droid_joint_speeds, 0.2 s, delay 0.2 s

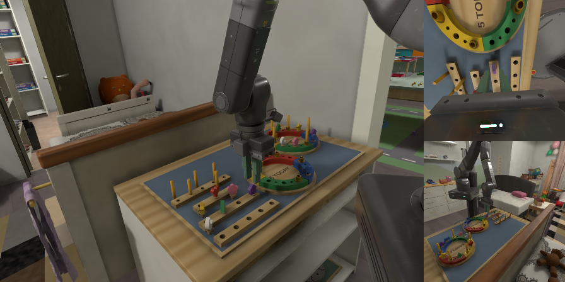R joints -63 57 102 0 21 -83, 310 341 80, 0 0 -100, -56 -83 0, 20. Torso joints 421. Base. Camera -276 232 439, 87 32 -39, 31 -95 -9

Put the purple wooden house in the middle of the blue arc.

[0.00, 0.19, -0.05, 0.00, -0.14, 0.00, 0.82, 0.000, 0.000, 0.000, 0.00]
